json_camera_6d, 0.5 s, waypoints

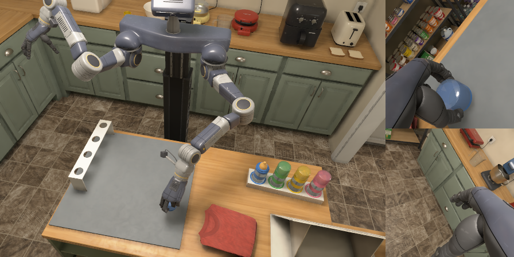R -671 -334 1218, -6 68 73, -90 27 -33, 96, tips 15 -12 123, 21 106 124, 4 106 125, -13 107 122, -28 104 102. L -94 305 1134, -6 69 73, 50 -61 61, 48, tips 15 -15 124, 24 -78 125, 7 -78 125, -10 -40 61, -21 -40 55. Base. Camera 1113, 7 -68 -73
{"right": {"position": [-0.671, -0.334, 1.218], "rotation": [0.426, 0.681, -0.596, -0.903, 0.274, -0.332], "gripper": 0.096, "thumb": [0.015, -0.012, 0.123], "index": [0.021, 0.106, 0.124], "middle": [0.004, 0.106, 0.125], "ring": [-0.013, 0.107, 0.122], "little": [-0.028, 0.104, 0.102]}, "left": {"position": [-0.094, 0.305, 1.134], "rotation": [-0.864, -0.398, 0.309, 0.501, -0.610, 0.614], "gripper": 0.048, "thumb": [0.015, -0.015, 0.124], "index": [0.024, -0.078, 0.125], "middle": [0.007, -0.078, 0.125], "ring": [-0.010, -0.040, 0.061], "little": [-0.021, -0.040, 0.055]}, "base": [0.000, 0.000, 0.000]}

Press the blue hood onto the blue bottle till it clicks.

{"right": {"position": [-0.669, -0.335, 1.218], "rotation": [0.426, 0.681, -0.596, -0.903, 0.272, -0.333], "gripper": 0.096, "thumb": [0.015, -0.012, 0.123], "index": [0.021, 0.106, 0.124], "middle": [0.004, 0.106, 0.125], "ring": [-0.013, 0.107, 0.122], "little": [-0.028, 0.104, 0.102]}, "left": {"position": [0.037, 0.241, 1.136], "rotation": [-0.863, -0.408, 0.298, 0.500, -0.610, 0.615], "gripper": 0.033, "thumb": [0.017, -0.034, 0.121], "index": [0.023, -0.068, 0.124], "middle": [0.006, -0.068, 0.123], "ring": [-0.009, -0.041, 0.058], "little": [-0.021, -0.040, 0.052]}, "base": [0.000, 0.000, 0.000]}
